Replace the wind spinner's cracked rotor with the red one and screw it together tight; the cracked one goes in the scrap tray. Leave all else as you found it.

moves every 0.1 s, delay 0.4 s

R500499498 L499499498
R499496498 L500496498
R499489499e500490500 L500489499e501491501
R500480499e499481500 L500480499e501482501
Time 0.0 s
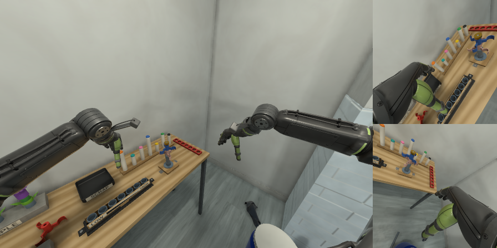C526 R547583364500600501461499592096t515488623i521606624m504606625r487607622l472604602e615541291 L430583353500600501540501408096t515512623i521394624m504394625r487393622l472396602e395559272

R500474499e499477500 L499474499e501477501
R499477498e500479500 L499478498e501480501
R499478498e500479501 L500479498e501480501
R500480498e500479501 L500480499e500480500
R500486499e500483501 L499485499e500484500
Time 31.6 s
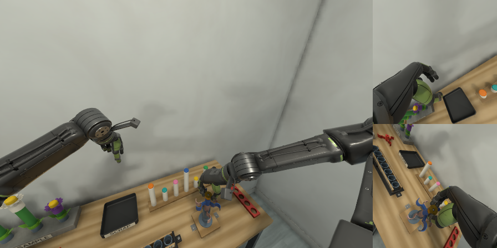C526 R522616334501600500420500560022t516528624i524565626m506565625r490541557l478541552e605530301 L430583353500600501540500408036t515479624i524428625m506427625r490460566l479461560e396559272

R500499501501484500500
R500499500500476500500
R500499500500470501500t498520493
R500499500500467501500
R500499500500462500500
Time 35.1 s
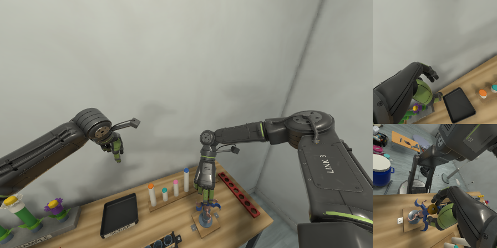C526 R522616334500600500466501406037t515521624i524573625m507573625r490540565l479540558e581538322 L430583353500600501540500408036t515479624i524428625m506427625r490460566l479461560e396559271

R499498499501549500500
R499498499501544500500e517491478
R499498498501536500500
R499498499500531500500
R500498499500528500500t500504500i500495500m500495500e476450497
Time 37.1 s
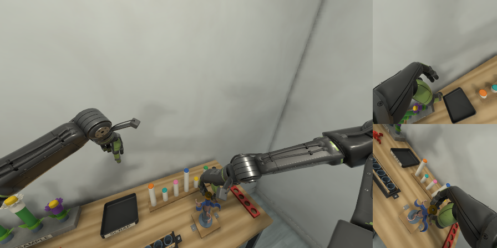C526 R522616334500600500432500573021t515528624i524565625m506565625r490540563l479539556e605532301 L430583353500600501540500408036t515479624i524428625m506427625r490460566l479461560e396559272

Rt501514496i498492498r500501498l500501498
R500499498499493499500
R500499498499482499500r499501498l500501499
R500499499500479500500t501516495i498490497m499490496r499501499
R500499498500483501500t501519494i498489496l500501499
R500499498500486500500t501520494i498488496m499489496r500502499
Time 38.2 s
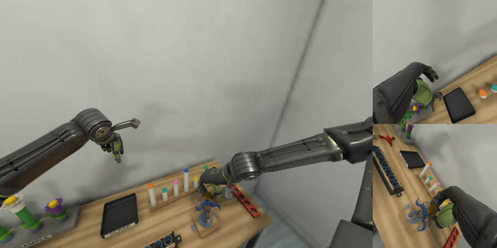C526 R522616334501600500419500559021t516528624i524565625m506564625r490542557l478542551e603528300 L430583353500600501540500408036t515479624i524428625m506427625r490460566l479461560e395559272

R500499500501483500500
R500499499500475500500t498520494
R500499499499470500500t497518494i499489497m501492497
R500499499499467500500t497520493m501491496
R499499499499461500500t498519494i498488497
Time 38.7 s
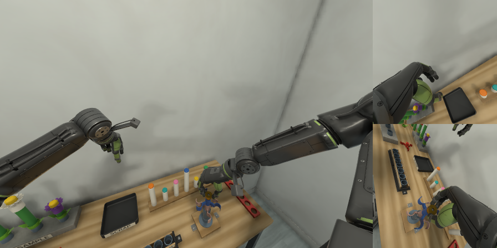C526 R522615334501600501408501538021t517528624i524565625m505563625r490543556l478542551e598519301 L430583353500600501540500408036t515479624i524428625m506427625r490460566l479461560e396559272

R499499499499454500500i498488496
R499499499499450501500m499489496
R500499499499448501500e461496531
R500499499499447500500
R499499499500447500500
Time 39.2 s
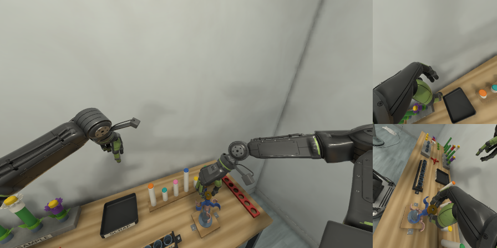C526 R522615334501600500401501483021t515529624i524565626m507565626r490543556l478542551e604539306 L430582353500600501540501408036t515479624i524428625m506427625r490460566l479461560e395559272

R499499499500447500500
R500499499500447500500
R500499499500447499500
R500499499500447499500
R500499499499448499500
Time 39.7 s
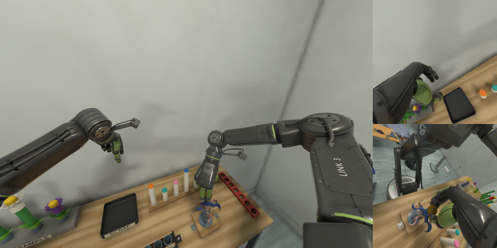C526 R522615334500600500456500410021t514529624i525565625m506565626r490543556l478542551e585538320 L430583353500600501540501408036t515479624i524428625m506427625r490460566l479461560e396559271

R500499499499448499500
R500499499500448500500
R500499499500449500500t501515496i498492498m500491497
R501499499499458500500t501505499i499497499m500497499
R501499499499472500500t500499500i500501500m500501500
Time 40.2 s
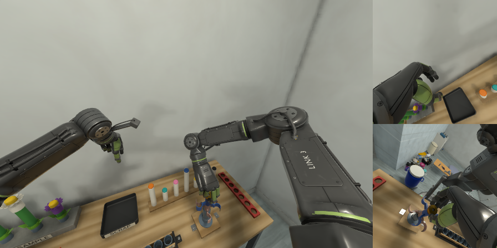C526 R522615334500600500550500413021t514528624i525564625m506565626r490543556l478542551e567537327 L430583353500600501540500408036t515479624i524428625m506427625r490460566l479461560e396559271

R500499499500496500500t500497500i501503500m500503500
R500499499501517499500t500496500i501505500m500505500
R500500499501535499500t500494500i500507500m500508499r500500503l500499504
R500499499501547500500t501496500i499505500r500499504l500499503
R500499499501552500500m500503500r500498507l501498505
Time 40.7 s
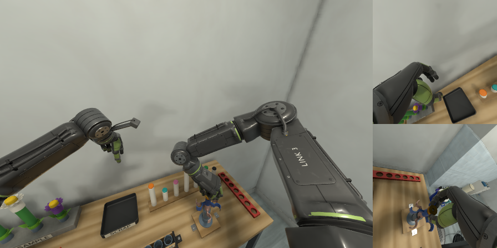C526 R522615334500600500597500475023t514527624i524565625m506565626r490543556l478542551e560533328 L430582353500600501540501408036t515479624i524428625m506427625r490460566l479461560e396559272

R501499499501553500500l500500503
R501499499501553500500m500499500r500500503l500500503
R500499499501553501500r500500502l500500503
R500499498501552501500r500500502l500500502
R500498498500551500500
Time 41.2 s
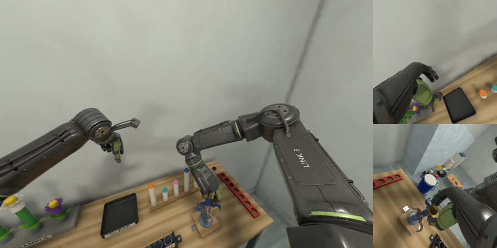C526 R522615334501600501563500422037t514521624i524572625m506574625r490542560l478540554e564535327 L430583353500600501540500408036t515479624i524428625m506427625r490460566l479461560e396559271

R500498499500552500500r500499501l501500501
R500499499501552500500r500499501
R500499498501552500500
R499498498501552500500l500499501
R499498498501550500500
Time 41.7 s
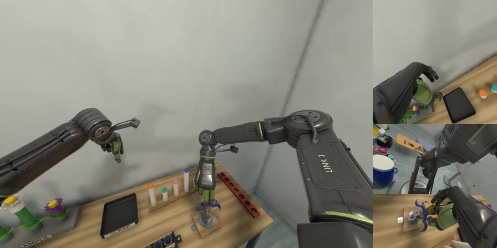C526 R522615334501600500471501404037t514521624i524572625m506573625r490541565l478540558e582538322 L430583353500600501540500408036t515479624i524428625m506427625r490460566l479461560e396559271

R500498498501546500500
R499498499500540500500
R499498499500534500500e505483487
R499499499500530500500e492466493
R500499499501529500500t501504500i500495500m500495500
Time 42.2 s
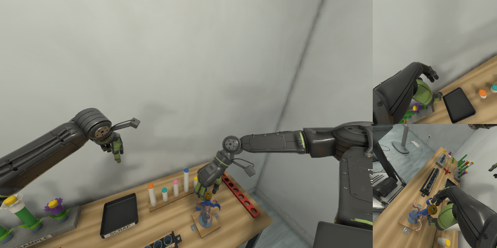C526 R522615334501600501405501469037t514521624i524572625m506573625r490540566l479539560e602540308 L430582353500600501540500408036t515479624i524428625m506427625r490460566l479461560e395559271

R500499498500523499500e467447500
R499498495499517500500t500504500i500495500m500495500e493487498
R499499497499515500500t500504500i500495500m500495500e518523497
R501499500500515500500i500495500m500495500e522533498
R501500500501515500500t500503500i500495500m501500500
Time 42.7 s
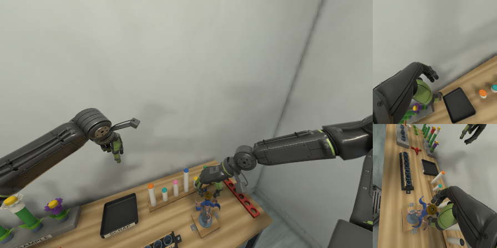C526 R522616335500600501405500531035t515521624i524571625m506572625r490540566l479539560e601526301 L430583353500600500540500408036t515479624i524428625m506427625r490460566l479461560e395559271

R500500499501515500500t500503499i499497499m500497498l500500499e512526501
R500499499500516499500t501511497i498494498m500493497r500501498l501500498e508523503
R500499499500520499500t502519495i498491497m499489496r500500497l501500497
R500499499501522499500t502517495r500500497
R500499499501515500500t502517495i498490497r500500497l501500497
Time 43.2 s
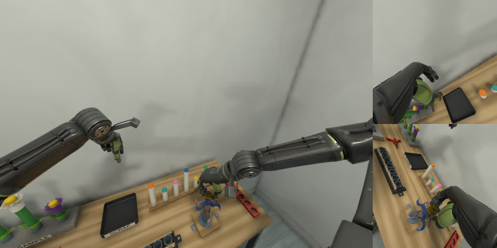C526 R522615334500600500418500557025t515526624i525565626m506567626r490540566l479539560e605531300 L430582353500600501540501408036t515479624i524428625m506427625r490460566l479461560e395558272

Rt502518495r500500497
Ri498490497r500500497l501500498
Rt502518494r500500497l500500498
R500499499500497500500
R500499499499488500500r500501497l500501498
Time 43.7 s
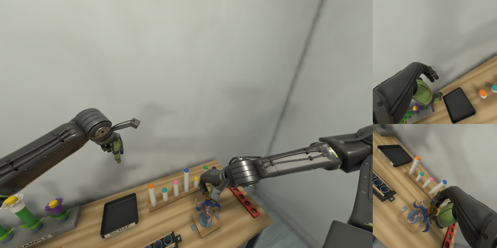C526 R522615334501600501441500581022t515528624i524564625m506565625r490540563l479539557e607538302 L430583353500600501540501408036t515479624i524428625m506427625r490460566l479461560e396559272

R501499499499479500500
R501499499500476500500e499485494
R501499499500477500500t500518495r499501499l500501499
R501499499500478500500
R501498500500478500500e489482502
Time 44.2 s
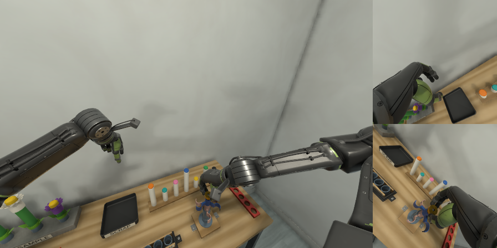C526 R522615334501600500435500576022t516528624i524565625m506565625r491540559l479539553e607538302 L430583353500600501540500408036t515479624i524428625m506427625r490460566l479461560e396559272

R500499500500477500500i498488496r500501499l500501499e502509503
R500499500500474500500
R501499500500471501500
R500499500500470501500t499518494i498489497r500501499
R500499500500464500500
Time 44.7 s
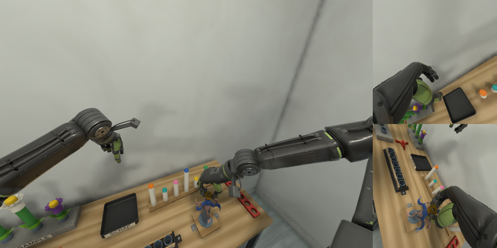C526 R522615334501600500410501543022t517529624i524565626m506565625r490541557l479541552e604528300 L430583353500600501540500408036t515479624i524428625m506427625r490460566l479461560e396559272

R500499500499456500500
R500499500499452501500t498517494
R500499500499449501500
R499499499499447501500
R499499499499446501500e453491529
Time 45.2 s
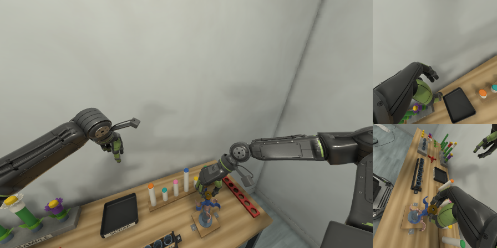C526 R522615334501600501401502490021t517529624i524566626m505566625r490543556l478542551e605540305 L430582353500600501540501408036t515479624i524428625m506427625r490460566l479461560e396559272

R499499500499447500500
R499499500500447500500
R499499499500447500500
R499499499500447500500
R500499499499447500500
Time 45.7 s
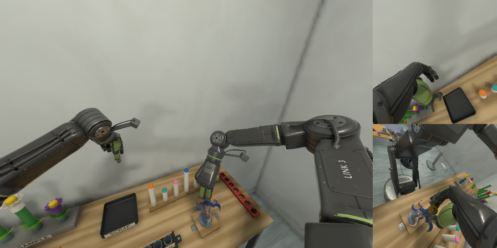C526 R522615334500600500449500414021t514529623i524565626m505566625r490543556l478542551e587539319 L430583353500600501540500408036t515479624i524428625m506427625r490460566l479461560e396559271

R500499499499447500500
R500499499500448500500
R500499499500448500500t502516495
R500499499499454499500t501508498i500495498m500495498
R500499499499465499500t500501500i500501500m500501500
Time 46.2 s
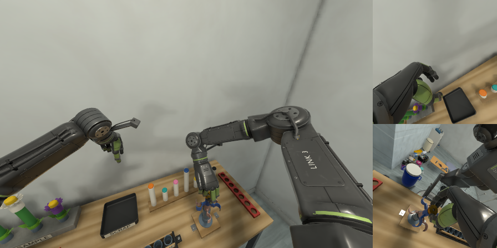C526 R522615334500600500543500410021t513529623i523565625m505566625r490543556l478542551e568536327 L430582353500600501540500408036t515479624i524428625m506427625r490460566l479461560e396559271

R500499499500486500500t500498500i500503500m500503500
R500499499501509500500t500497500i499505500m500505500
R500499499501529500500t501494500i500508500m500506500r500499502l500499502
R500499499500543500500i500506500m501504500r500499503l500499503
R500499498500551500500r500498507l501497504
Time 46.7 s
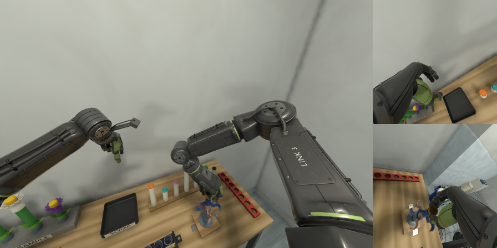C526 R522615334501600500597499474023t513527624i524564625m505566625r490543556l478542551e560533328 L430582353500600501540501408036t515479624i524428625m506427625r490460566l479461560e396559271

R500499498501552500500t501499501l501498505
R500499498501552500500r500499503l500500503
R500499498501552500500r500500502l500500503
R500499499501552500500r500500502
R500498499501552500500
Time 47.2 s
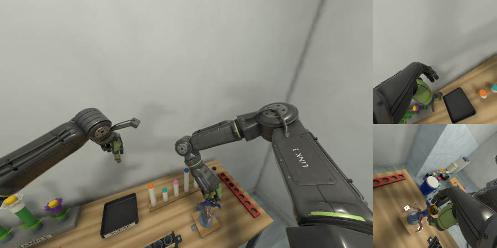C526 R522615334501600500569500428037t514521624i523573625m506573625r490541559l478540554e563535328 L430583353500600501540500408036t515479624i524428625m506427625r490460566l479461560e396559271

R500498498501552500500r500500502l500500502e535497483
R500499498501552500500
R500499498501552500500
R500499498501552500500e537500473
R500498499501553500500
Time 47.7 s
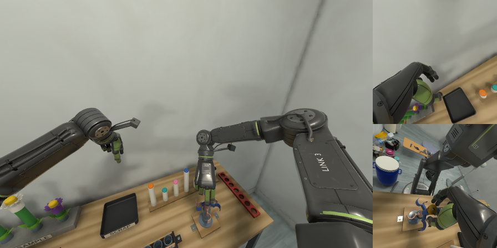C526 R522615334501600500479501402037t515521625i523573625m506573625r490540564l478539558e580537323 L430582353500600501540500408036t515479624i524428625m506427625r490460566l479461560e396559271

R500498499501552500500
R499498498501548500500e514480477
R498498498501543500500
R499498500501538500500
R500498500500525500500e473458496
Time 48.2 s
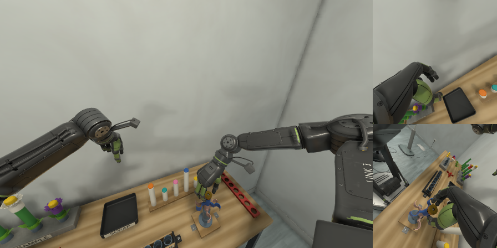C526 R522615334501600500407501462037t515521625i523573625m506573625r490540566l478539560e599536309 L430582353500600500540500408036t515479624i524428625m506427625r490460566l479461560e395559271

R500498499e493490498
R500499498500502501500e511512499
Re517521499
Re519525499
R499499498e520530499
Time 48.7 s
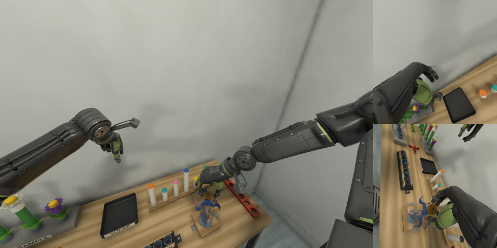C526 R522615334501600500405501532037t515521625i523573625m506573625r490540566l478539560e595517302 L430583353500600501540500408036t515479624i524428625m506427625r490460566l479461560e396559272

R498499498500501499500t500506500i500495500m500495500e518530499
R499499498500510499500e513522498
R499499498500519500500t500506500i500495500m500495500e510518498
R498499498500523500500t500505500i500495500m500495500e509523500
R499499498500525500500t501500500i500495500m500495500e506524502
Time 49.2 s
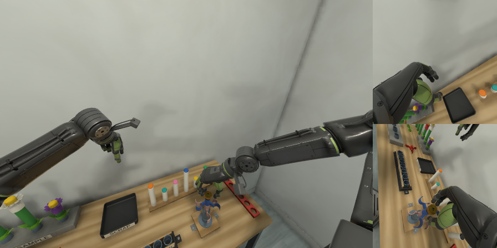C526 R522615334500600500406500534037t515521625i523573625m506573625r490540566l478539560e603527300 L430582353500600501540501408036t515479624i524428625m506427625r490460566l479461560e395559272

R499499499501526500500i500495500m500500499
R500499499501525499500t501508498i500498499m500496498l501500499
R500499499500517500500t501517495i499495498m500493497r500500497l501500497
R499499499500508500500t501519495i499494498m500491498
Rt502516496m499492498r500500497l501500497
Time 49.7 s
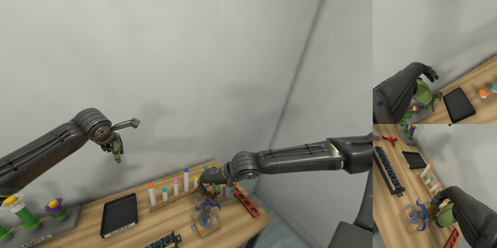C526 R522615334501600500422501563025t514526625i524566626m506567626r490540566l478539560e609540300 L430583353500600501540500408036t515479624i524428625m506427625r490460566l479461560e395559272

Rt502518495i499493498m499491497r500500497l501500497
R500499499500499500500t503519494
R500499499500491500500t503521493i498492497m500490496r500500497l500500498
R500498499500481500500r500500497l500500498e507505492
R500498499500475500500i498491497l500500498e506498492
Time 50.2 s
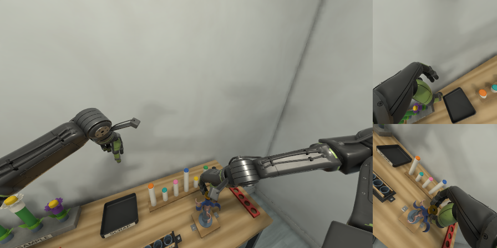C526 R522615334501600500441500580022t514528624i524565625m506566625r490540563l479539557e607540303 L430582353500600501540501408036t515479624i524428625m506427625r490460566l479461560e395559272

R500498499500473501500t500521493r499501498l500501498
R500498499500472501500
R500498499500472500500
R500498500500472500500r500501499l500501499
R500498500500471500500
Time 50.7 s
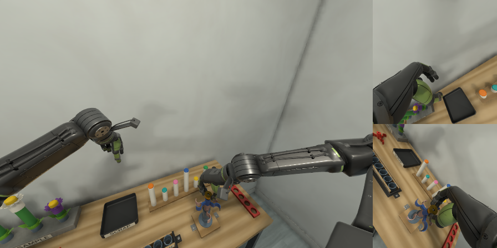C526 R522615334501600500423501564022t516529624i524565625m506566625r491540558l479539553e609540300 L430582353500600501540500408036t515479624i524428625m506427625r490460566l479461560e395559272

R500498500500471500500
R500498500500468500500t499520493r500502499l500501499
R500498499500460500500
R500498499500453500500
R499498499499449500500
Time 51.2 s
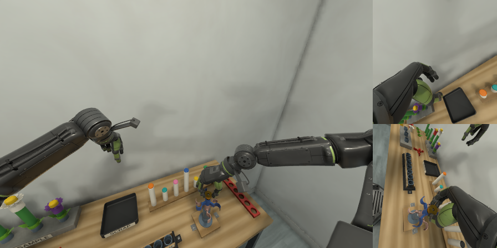C526 R522615334501600500402501518021t516529624i524565625m506566625r490541557l478541551e608539301 L430582353500600501540501408036t515479624i524428625m506427625r490460566l479461560e396559272

R499498499499447500500t498519494m500489496
R500498499499447500500e454488529
R500497499499446500500
R500497499499447500500e453491522
R500498499499446500500
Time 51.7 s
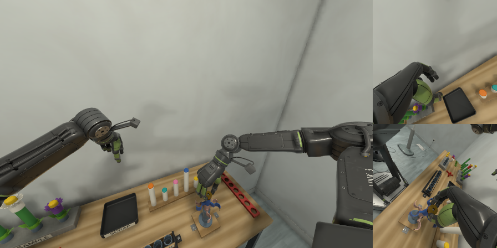C526 R522615334501600501416501446021t516530624i524566625m506566625r490543556l478542551e598540312 L430582353500600501540501408036t515479624i524428625m506427625r490460566l479461560e395559272

R500497499500447499500
R500497499500446499500
R500497499500446499500
R500497499500447499500
R500497499500448499500
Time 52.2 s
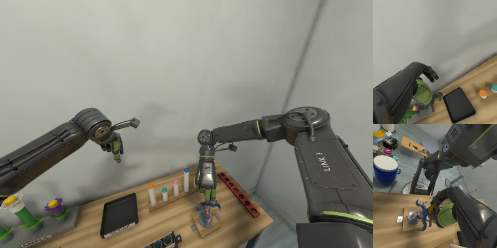C526 R522615334499600500497500400021t514530624i524566625m506567625r490543556l478542551e576536324 L430582353500600501540500408036t515479624i524428625m506427625r490460566l479461560e396559271

R500497499499451500500
R500497499499460500500
R500497499500473499500t503520494m500488495e499502501
R500498499500487500500
R501499499500496500500
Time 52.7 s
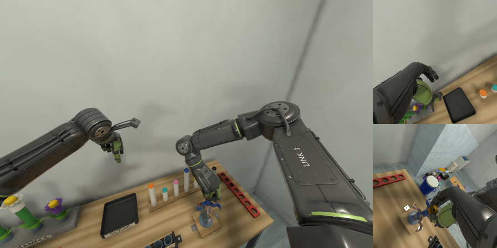C526 R522615334500600501581500442021t512529624i523565625m506567625r490543556l478542551e562533327 L430583353500600500540500408036t515479624i524428625m506427625r490460566l479461560e396559271

hold
hold
R500493499500506500500 L508501497500502500500
R501487499500510500500t505521494i499492498 L516503495500504500500
R504484501500511500500 L526506493500507500500
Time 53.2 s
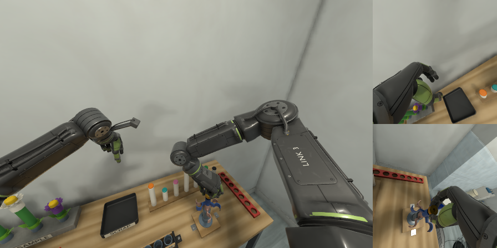C526 R522614335500600500598500481021t512529624i523564625m506567625r490543556l478542551e560533327 L430582353500600501540500408036t515479624i524428625m506427625r490460566l479461560e396559271

R509483503500510500500 L534508492500510500500
R514486505500513500500 L542511490500513500500
R519491507501516500500 L547512488500516500500
R520494507500518499500 L550513488500518500500
R519495507500518499500 L550513489500518500500e514508509
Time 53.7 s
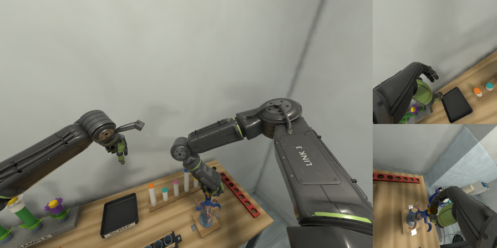C526 R523610335500600500596500471021t514529624i524565625m506566625r490543556l478542551e562531326 L436584351500600501534500406036t515479624i524428625m506427625r490460566l479461560e397560272

R518496507501518500500e512496495 L548513488500519499500e515506509
R517496507501518500500e511497495 L546512488500519499500
R516497506500518500500e512501496 L545512488500519500500
R517497506500518500500 L545512489500518500500
R517497506501518500500 L546512489500518499500
